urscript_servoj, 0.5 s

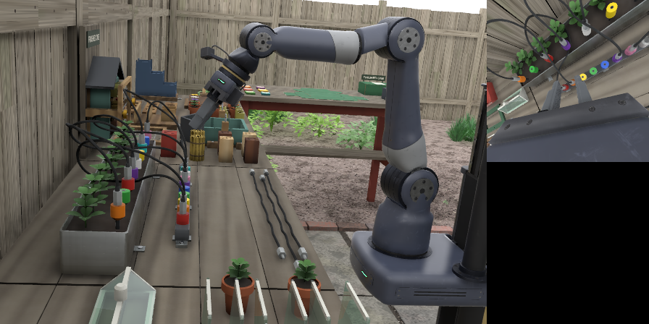R joints -10 19 70 -3 58 28, 603 85 237, 54 5 -84, -24 -95 -21, 29. Torso joints 388. Base. Camera 626 1259 472, -11 -96 -26, -99 9 7
servoj([-0.1719, 0.3326, 1.2156, -0.0528, 1.0162, 0.4879])
rq_move(187)
set_torso([0.388])
set_base([0.000, 0.000, 0.0000])

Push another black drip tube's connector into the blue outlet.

servoj([-0.1692, 0.3416, 1.2252, 0.1669, 1.2612, 0.8653])
